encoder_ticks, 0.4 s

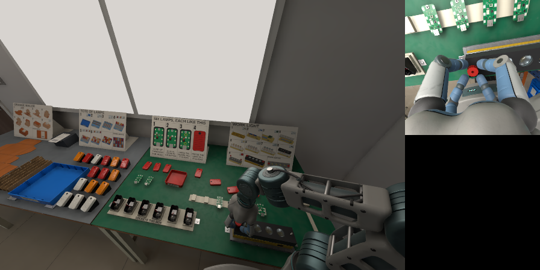R joints 49 -104 -12 138 0 54 -159, 303 68 97, 0 0 -100, -82 -57 0, 33, tips 0 -26 157, 26 0 157, 0 26 158, -26 0 158. Torso joints 521. Base. Camera 28 177 711, 81 13 -57, 15 -99 0
2605,867,1915,3614,2044,2663,236,33,0,-26,157,26,0,157,0,26,158,-26,0,158,521,0,0,2048

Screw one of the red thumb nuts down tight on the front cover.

2601,870,1912,3616,2044,2664,203,28,0,-22,157,21,0,157,0,21,158,-21,0,158,521,0,0,2048
